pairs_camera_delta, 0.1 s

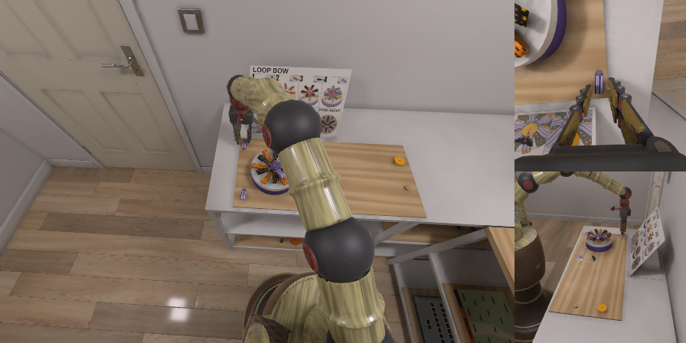R -61 -148 1009, 0 50 87, -99 -9 5, 32. Base. Camera 850, 0 -50 -86

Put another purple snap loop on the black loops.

position x=+2 y=+5 z=+12 rotation rx=-0.1 ry=+1.0 rz=+1.7 | base forward=+0 left=+0 turn_left=+0.0
